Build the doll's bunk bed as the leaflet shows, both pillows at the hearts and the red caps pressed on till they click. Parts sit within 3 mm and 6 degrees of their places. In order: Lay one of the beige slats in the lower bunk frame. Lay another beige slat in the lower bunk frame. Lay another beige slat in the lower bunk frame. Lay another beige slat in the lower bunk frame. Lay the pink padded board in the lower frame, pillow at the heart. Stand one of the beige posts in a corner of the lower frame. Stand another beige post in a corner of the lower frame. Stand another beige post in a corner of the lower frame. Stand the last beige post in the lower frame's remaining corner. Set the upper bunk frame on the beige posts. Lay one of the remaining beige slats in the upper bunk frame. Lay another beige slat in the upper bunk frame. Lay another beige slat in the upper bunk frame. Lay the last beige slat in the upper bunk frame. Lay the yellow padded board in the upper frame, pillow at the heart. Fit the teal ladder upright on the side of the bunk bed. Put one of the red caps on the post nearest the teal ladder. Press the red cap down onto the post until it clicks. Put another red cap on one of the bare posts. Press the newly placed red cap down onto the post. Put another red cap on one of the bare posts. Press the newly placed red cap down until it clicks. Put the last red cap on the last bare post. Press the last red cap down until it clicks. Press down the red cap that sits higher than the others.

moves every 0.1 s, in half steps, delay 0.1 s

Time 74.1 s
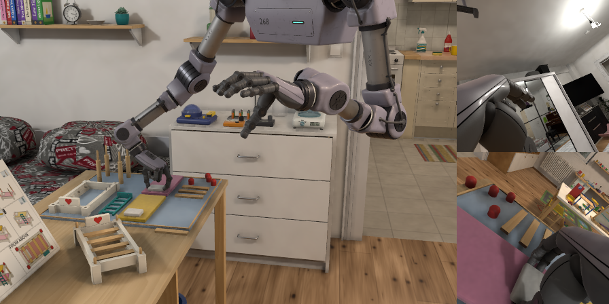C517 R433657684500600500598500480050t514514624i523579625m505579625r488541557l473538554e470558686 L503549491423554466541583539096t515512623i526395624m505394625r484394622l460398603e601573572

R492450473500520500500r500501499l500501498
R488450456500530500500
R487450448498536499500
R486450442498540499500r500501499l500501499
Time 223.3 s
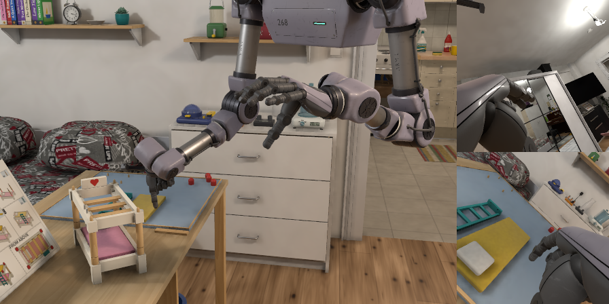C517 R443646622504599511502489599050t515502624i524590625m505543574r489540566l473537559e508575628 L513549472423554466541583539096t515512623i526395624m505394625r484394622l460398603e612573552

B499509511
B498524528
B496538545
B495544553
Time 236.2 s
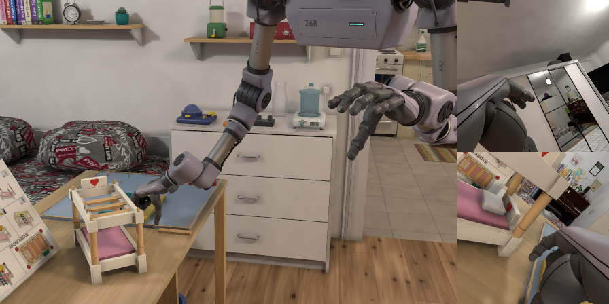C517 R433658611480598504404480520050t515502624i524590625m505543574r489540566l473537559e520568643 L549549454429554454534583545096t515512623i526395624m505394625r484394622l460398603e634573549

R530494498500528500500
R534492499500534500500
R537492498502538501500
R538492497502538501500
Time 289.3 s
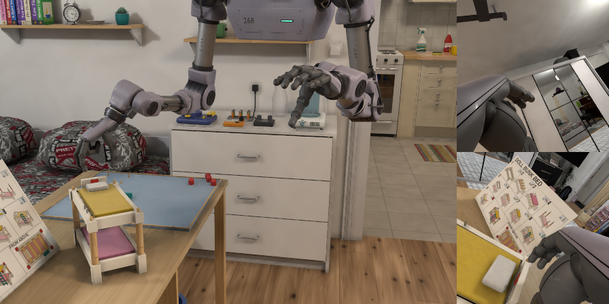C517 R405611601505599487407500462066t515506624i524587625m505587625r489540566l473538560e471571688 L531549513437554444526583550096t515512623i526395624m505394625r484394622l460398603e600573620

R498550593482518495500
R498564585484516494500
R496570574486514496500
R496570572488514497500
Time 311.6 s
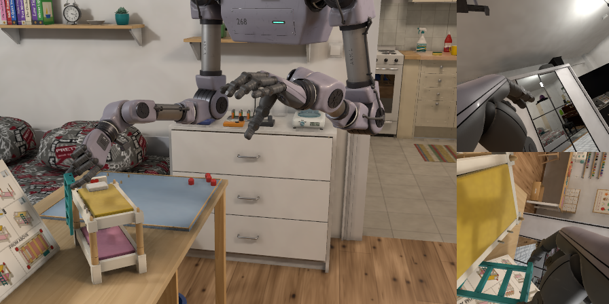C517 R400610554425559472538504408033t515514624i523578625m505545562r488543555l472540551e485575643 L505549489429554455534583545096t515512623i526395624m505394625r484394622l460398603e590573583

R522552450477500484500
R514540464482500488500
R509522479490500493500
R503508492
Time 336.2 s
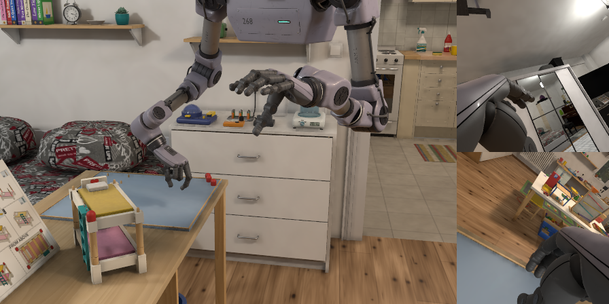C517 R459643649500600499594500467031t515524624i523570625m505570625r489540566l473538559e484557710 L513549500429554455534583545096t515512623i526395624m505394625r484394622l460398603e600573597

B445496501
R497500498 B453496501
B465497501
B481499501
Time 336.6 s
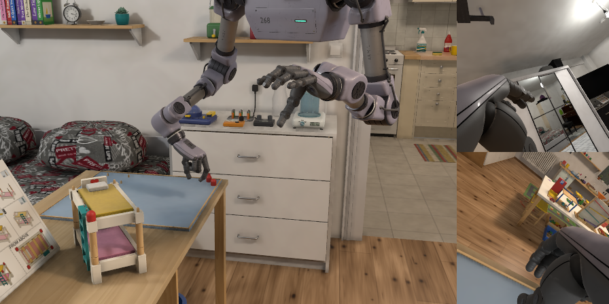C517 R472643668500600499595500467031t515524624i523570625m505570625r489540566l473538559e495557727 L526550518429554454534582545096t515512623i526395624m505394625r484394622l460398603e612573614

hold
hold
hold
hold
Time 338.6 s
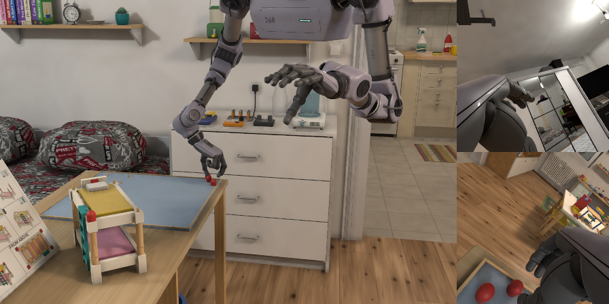C517 R484654707500600500598500480031t515524624i523570625m505570625r489540566l473538559e498545741 L528549520429554454534583545096t515512623i526395624m505394625r484394622l460398603e613573615

hold
hold
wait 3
R501500498
hold
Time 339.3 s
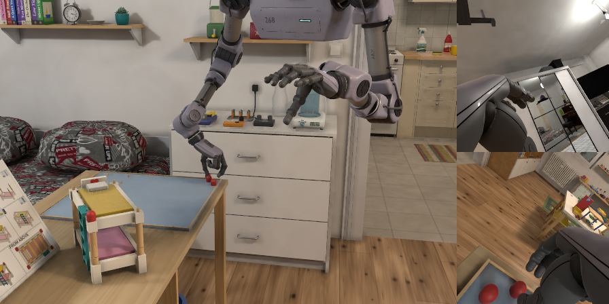C517 R484654706500600500598500481031t515524624i523570625m505570625r489540566l473538559e499545741 L528549520429554454534583545096t515512623i526395624m505394625r484394622l460398603e613573615

hold
hold
R500518500
R500534500500502500500
R500536500
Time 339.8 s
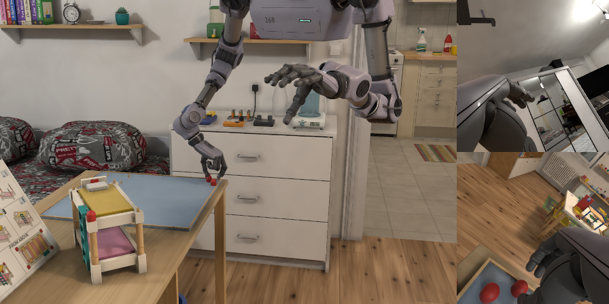C517 R484657706500600500598500480031t515524624i523570625m505570625r489540566l473538559e499546740 L528549520429554454534583545096t515512623i526395624m505394625r484394622l460398603e613573615

R499528502
R499516502
hold
hold
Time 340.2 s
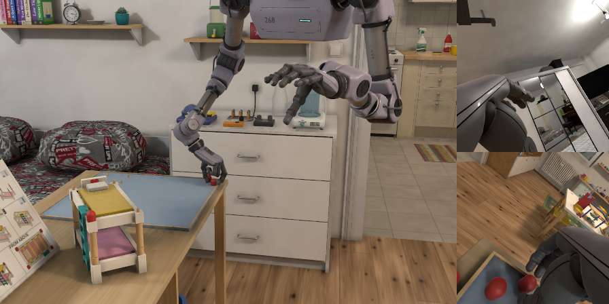C517 R484662706500600500598500480031t515524624i523570625m505570625r489540566l473538559e500551736 L528549520429554454534583545096t515512623i526395624m505394625r484394622l460398603e612573615

hold
Rt500503500i500498500m500496500
Rt500505500i500496500m500495500
Rm500495500
Rt500504500i500496500m500494500
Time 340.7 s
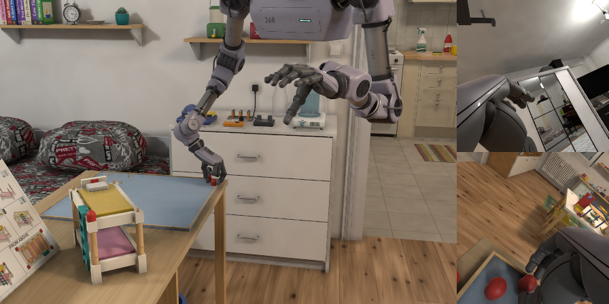C517 R484662706500600500598500480025t515527624i522567625m505566626r489540566l473538559e501551736 L528549520429554454534583545096t515512623i526395624m505394625r484394622l460398603e613573615

Rt500504500i500496500m500495500
Rt500504500i500496500m500494500
Rt500499500i500496500m500499499
Rt500503499i500499500m500498499
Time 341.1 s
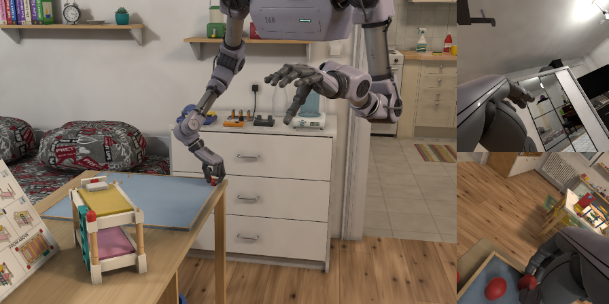C517 R484662706500600500598500480018t515529625i522563625m505561626r489540566l473538559e501551736 L528549520429554454534583545096t515512623i526395624m505394625r484394622l460398603e613573615

Rt501511497i500497499m500495498r500500498l500500499
Rt502518495i500495498m500493497r500500497l500500497
Rt502518495i499493498m500492497
Rt501516495i499492497m500491496r500500497
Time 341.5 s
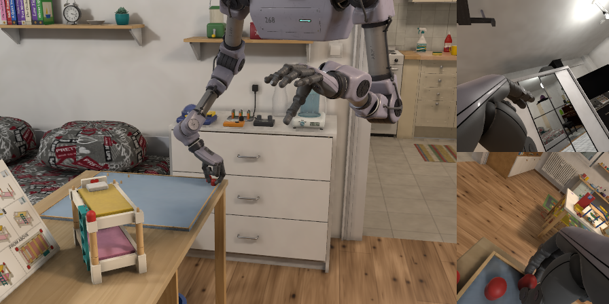C517 R484662706500600500598500480015t515532624i522563625m505561625r489540564l473538557e501551736 L528549520429554454534583545096t515512623i526395624m505394625r484394622l460398603e613573615

Rr500500497l500500498
Ri499491497l500500498
Ri499492498r500500497l500500498
R500492500l500501498
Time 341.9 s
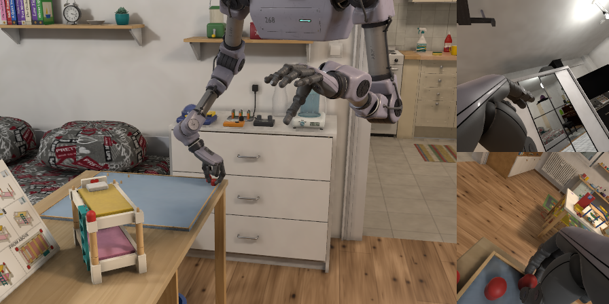C517 R484662706500600500598500480015t515532624i522563625m505561625r489540560l473538554e501551736 L528549520429554454534583545096t515512623i526395624m505394625r484394622l460398603e613573615

R500476500
R491460492500504500500r500501497l500501498
R476450474502510501500
R457444452502518501500
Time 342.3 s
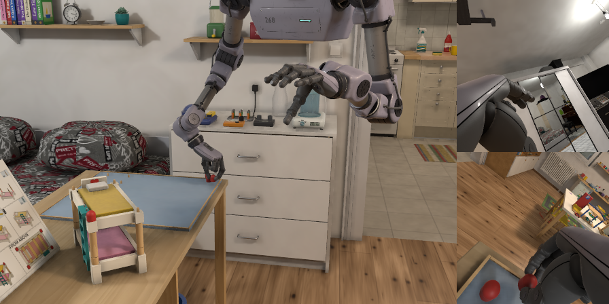C517 R483656705500600500598500478015t515532624i522563625m505561625r488541558l473539553e499548739 L528549520429554454534583545096t515512623i526395624m505394625r484394622l460398603e613573615

R442444435501526503500r500501499l500501499
R435444428501530503500
R433444424502530504500
R433444424502530504500
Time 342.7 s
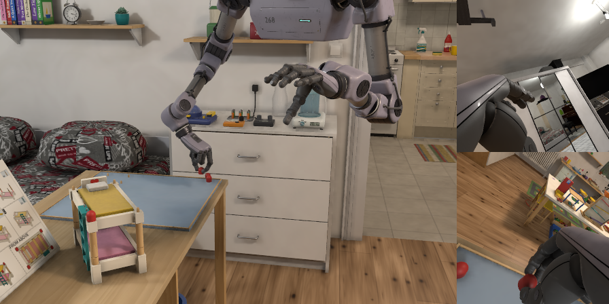C517 R471644692498600502592503461015t515532624i522563625m505561625r488542556l472540551e489542742 L528549520429554454534583545096t515512623i526395624m505394625r484394622l460398603e613573615

R433444424501530503500
R435446425501528503500
R433444424499528504500
R433444424499530504500
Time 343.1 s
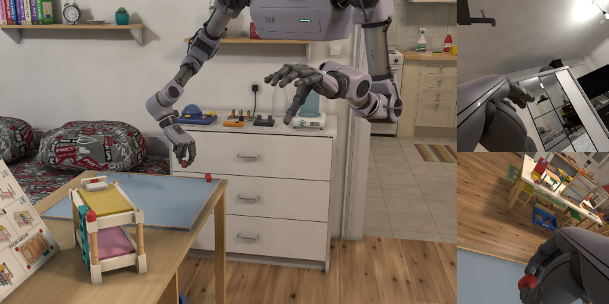C517 R456631674496600504580506440015t515532624i522563625m505561625r488542556l472540551e473537740 L528549520429554454534583545096t515512623i526395624m505394625r484394622l460398603e613573615

R435446428502530504500
R433446424502530504500
R434448422501530503500
R431452420499532504500
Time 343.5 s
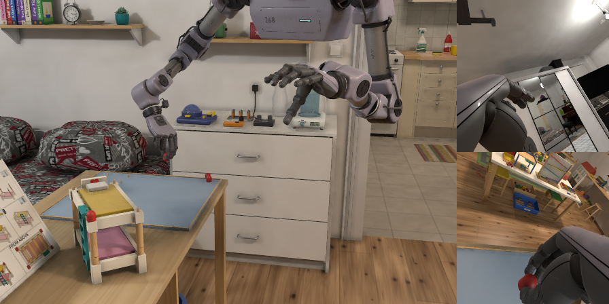C517 R442620658495600507565509425015t515532624i522563625m505561625r488542556l472540551e465537735 L528549520429554454534583545096t515512623i526395624m505394625r484394622l460398603e612573615

R430460417499532504500
R431470416499532502500
R430478415499532502500
R427486411498534503500
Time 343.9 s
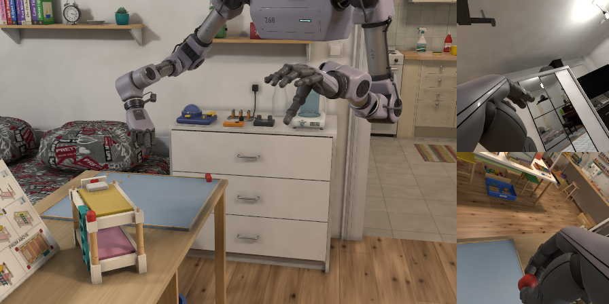C517 R430613643495600507549509413015t515532624i522563625m505561625r488542556l472540551e463545726 L528549520429554454534583545096t515512623i526395624m505394625r484394622l460398603e612573615

R428494409496534502500
R431498409497534501500
R430500407497534501500
R430500407496534502500
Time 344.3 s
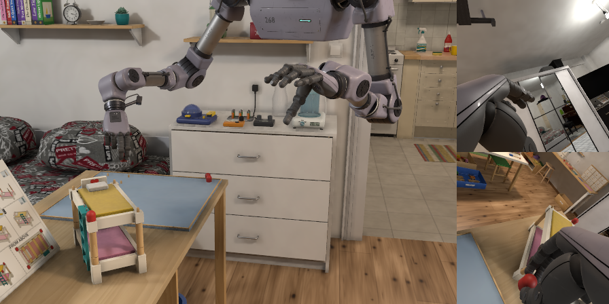C517 R413612622497600507523507403015t515532624i522563625m505561625r488542556l472540551e464561698 L528549520430554454534583545096t515512623i526395624m505394625r484394622l460398603e612573616

R431500409494534501500
R431500409494534501500
R433502410494532501500
R435502411494532501500
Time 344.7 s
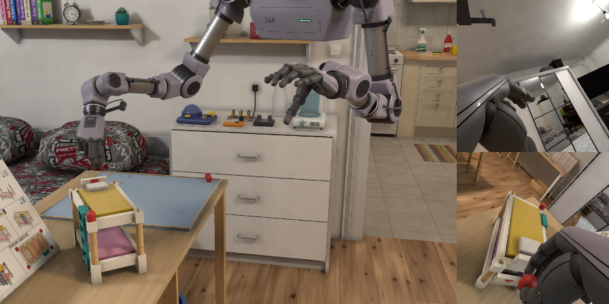C517 R399612602499600503499503400015t515532624i522563625m505561625r488542556l472540551e461562674 L528549520430554454534583545096t515512623i526395624m505394625r484394622l460398603e612573616

R438502413494532501500
R450508431496526499500
R467524456497516501500
R483528482499508502500
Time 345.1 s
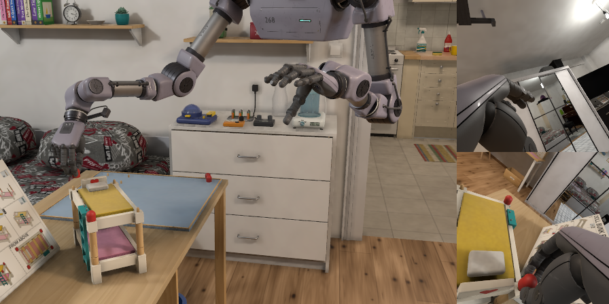C517 R390613588502600500482500402015t515532624i522563625m505561625r488542556l472540551e458558659 L528549520429554454534583545096t515512623i526395624m505394625r484394622l460398603e612573616

hold
R499506502
R499502502501500503500
hold
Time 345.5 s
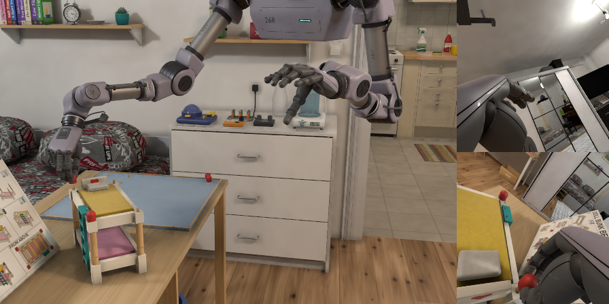C517 R389616587500600500480500402015t515532624i522563625m505561625r488542556l472540551e457557655 L528549520429554454534583545096t515512623i526395624m505394625r484394622l460398603e613573615

hold
R501508503496500499500
R499516504491500499500
R498518506492500497500
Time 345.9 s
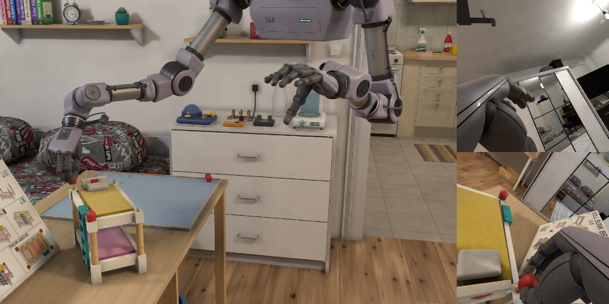C517 R389617587501600498480498402015t515532624i522563625m505561625r488542556l472540551e457557655 L528549520429554454534583545096t515512623i526395624m505394625r484394622l460398603e613573615

R499514502
R498514499
R501518498
hold
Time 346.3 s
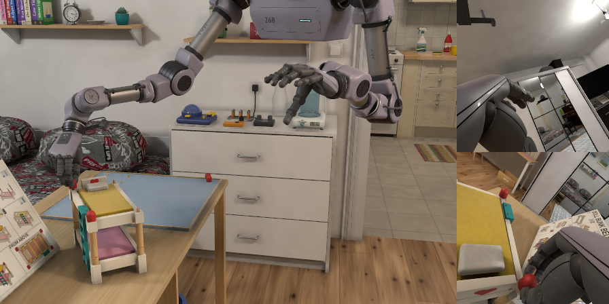C517 R388620587502600495480496402015t515532624i522563625m505561625r488542556l472540551e457557656 L528549520429554454534583545096t515512623i526395624m505394625r484394622l460398603e613573615

R500504500
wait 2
Rt501511497i499493498m500494498r500501500
Rt500504499i500498499m500498499
Rt500499500i500501500m500501500r500499500
Rr500499500
Rt500499500i500501500m500501500
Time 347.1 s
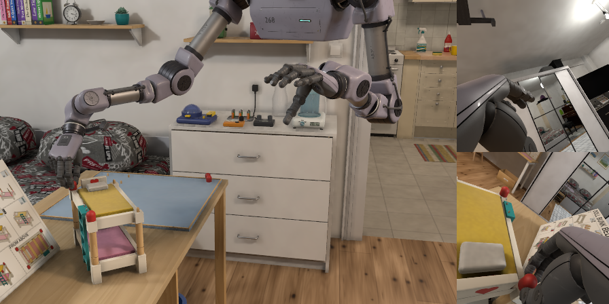C517 R388621587501600495480496402017t515531624i522564625m505562625r488543556l472540551e457556656 L528549520429554454534583545096t515512623i526395624m505394625r484394622l460398603e613573615

Ri500501500m500501500
Rt500497500i500503500m500503500
Rt500494500i501506500m500507500r500499503l500499502
Rr500499505l500499504
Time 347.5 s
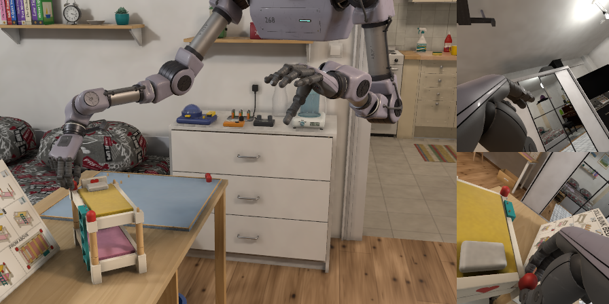C517 R388621587502600496480496402021t515529624i522566625m505564625r488542556l472540551e457556656 L528549520429554454534583545096t515512623i526395624m505394625r484394622l460398603e613573615

Ri500502500r500499505l500499504
Rr500499506l500499505
Rr500499505l500499504
Rl500499503
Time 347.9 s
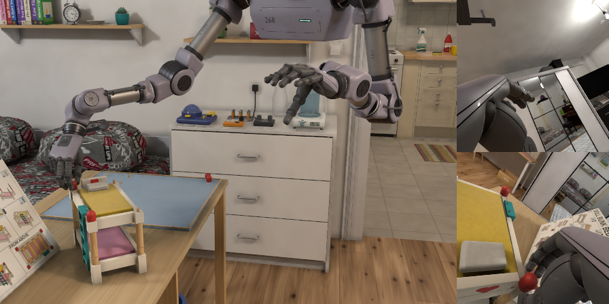C517 R388621587502600496480496402030t515524624i523570625m505569625r489540564l473538558e457556656 L528549520429554454534583545096t515512623i526395624m505394625r484394622l460398603e613573615

Rr500500502
Rl500500501
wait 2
R500480500
R499462497
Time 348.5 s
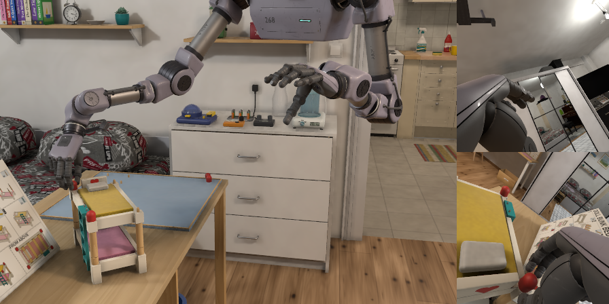C517 R389621587502600496480496402031t515524624i523570625m505570625r489540566l473538559e457556655 L528549520429554454534583545096t515512623i526395624m505394625r484394622l460398603e613573615

R496464485
R496482471
R494494465500500500500
R493502474
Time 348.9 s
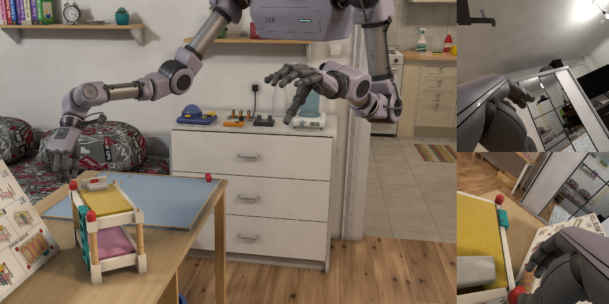C517 R388615583502600495480496402031t515524624i523570625m505570625r489540566l473538559e456556654 L528549520429554454534583545096t515512623i526395624m505394625r484394622l460398603e613573615

R496508488
R501512498
R507514504
R510518507
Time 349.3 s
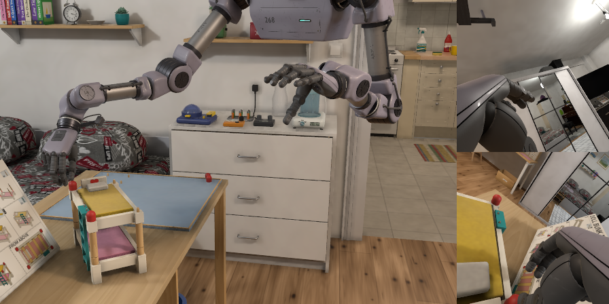C517 R387616581501600496480496402030t515525624i523570625m505570625r489540566l473538559e456554650 L528549520429554454534583545096t515512623i526395624m505394625r484394622l460398603e613573615

R512524508t500498501
R512528511
hold
Rt500495502
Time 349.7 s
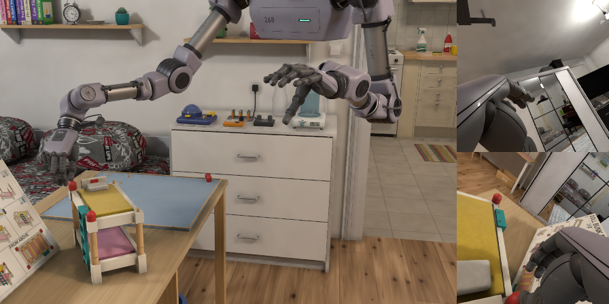C517 R387616581501600496480496402027t515528623i523570625m505570625r489540566l473538559e456554651 L528549520429554454534583545096t515512623i526395624m505394625r484394622l460398603e613573615

R509520504t500494502
R506510499t500492502
R503502495
R501494496t500493501
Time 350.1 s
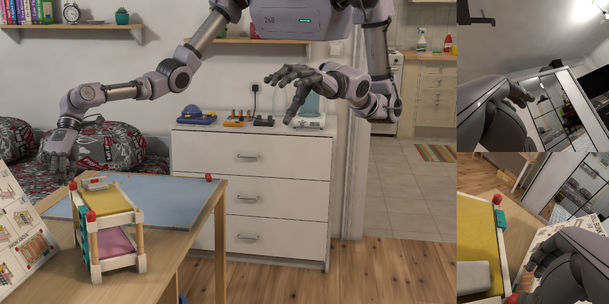C517 R387616581501600496480497402031t515523625i523570625m505570625r489540566l473538559e456554650 L528549520429554454534583545096t515512623i526395624m505394625r484394622l460398603e613573615

R500492500
Rt499500500
R500498500t500503499
Rt500504499
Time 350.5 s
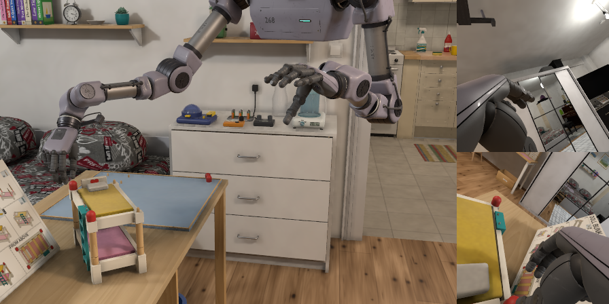C517 R387615581501600496480496402035t515520625i523570625m505570625r489540566l473538559e455554650 L528549520429554454534583545096t515512623i526395624m505394625r484394622l460398603e613573615

R500498500
R506486506500498500500
R512474518500494500500t500501500
R529480543502482501500
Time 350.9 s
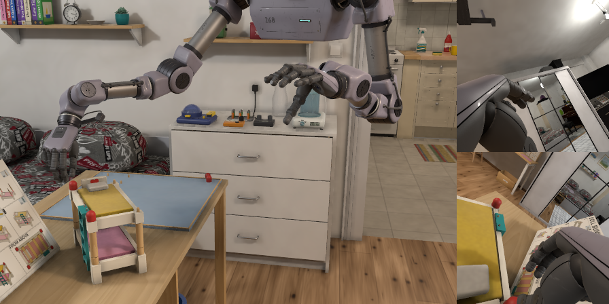C517 R388612581501600496481496402032t515523624i523570625m505570625r489540566l473538559e456554651 L528549520429554454534583545096t515512623i526395624m505394625r484394622l460398603e613573615

R547492570502472501500
R559502588500464500500
R563502593500462500500
R564500595500460500500
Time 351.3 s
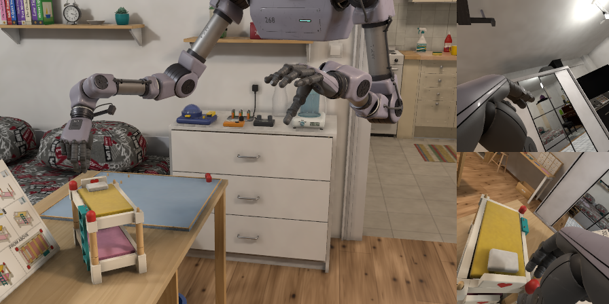C517 R397611596501600496501496400031t515524624i523570625m505570625r489540566l473538559e458560667 L528549520429554454534583545096t515512623i526395624m505394625r484394622l460398603e613573615

R565502594501460498500
R565502594499460497500
R563502593499460497500
R564504595501460498500
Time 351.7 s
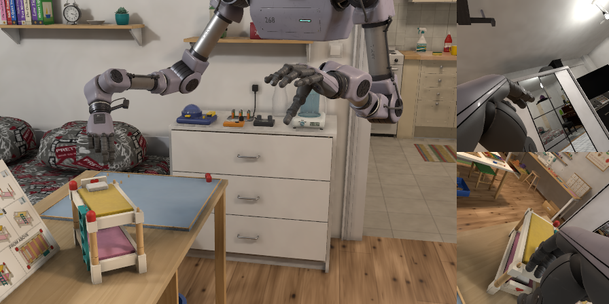C517 R412611617501600497532497405031t515524624i523570625m505570625r489540566l473538559e460559696 L528549520429554454534583545096t515512623i526395624m505394625r484394622l460398603e613573615

R562508594501460498500
R565512594500460500500
R563516593500462500500
R562520591501462498500
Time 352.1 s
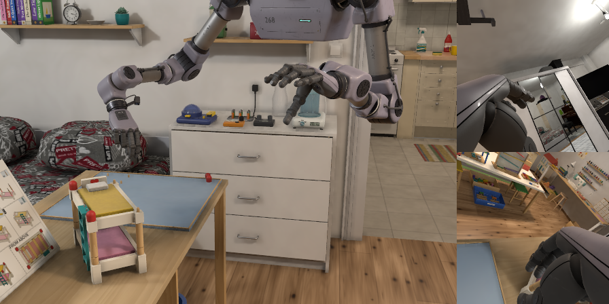C517 R425613637500600497557498418031t515524624i523570625m505570625r489540566l473538559e460550716 L528549520429554454534583545096t515512623i526395624m505394625r484394622l460398603e613573615

R560522590501462498500
R559526588501464498500
R559530588500464500500
R559534585500464500500
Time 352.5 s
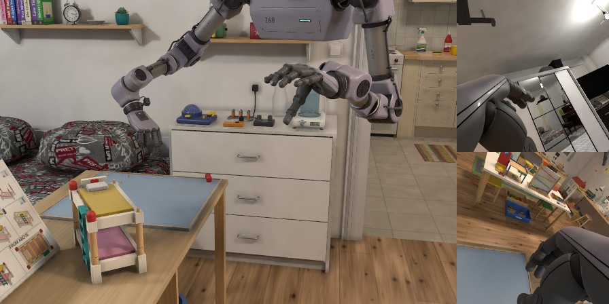C517 R437618655501600498576498435031t515524624i523570625m505570625r489540566l473538559e461540729 L528549520429554454534583545096t515512623i526395624m505394625r484394622l460398603e613573615

R557536584501464498500
R555538580501466498500
R554542577500468500500
R554546577502468501500
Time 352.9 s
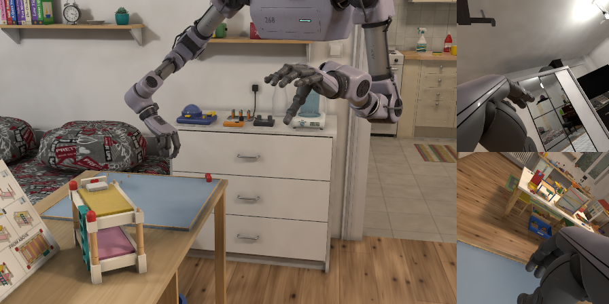C517 R447625670501600498588498453031t515524624i523570625m505570625r489540566l473538559e463536734 L528549520429554454534583545096t515512623i526395624m505394625r484394622l460398603e613573615

R554548577502468501500
R553548576502468501500
R552548578502468501500
R553548576502468501500
